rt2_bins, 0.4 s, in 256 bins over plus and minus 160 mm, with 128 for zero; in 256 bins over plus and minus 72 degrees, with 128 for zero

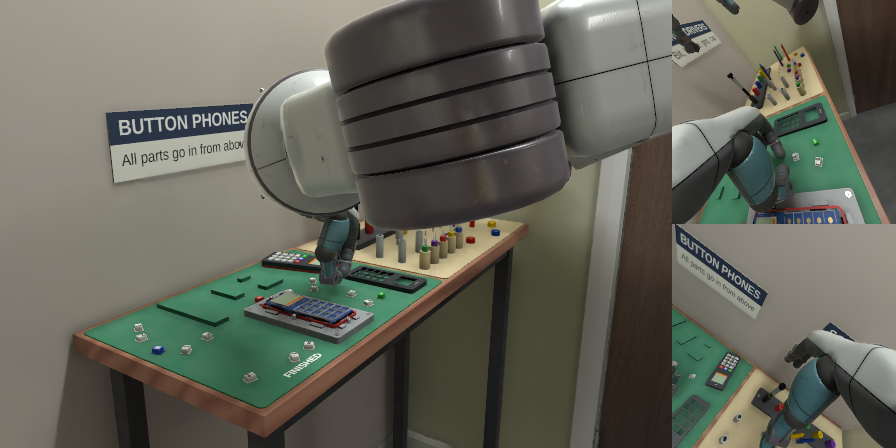R 711 -82 1058, 0 0 -100, 100 0 0, 119, tips 21 -14 152, 30 130 154, 6 130 155. L 667 162 833, 1 0 -100, -22 98 0, 3, tips 24 -41 133, 27 -73 135, 9 -54 92. Camera 254 901 1146, 47 -84 -25, -87 -49 -1

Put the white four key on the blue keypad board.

0 128 128 128 128 128 128 0 128 128 128 128 128 128 128 128 128 127 124 125 128 128 122 251 128 127 128 128 128 128 128 128 128
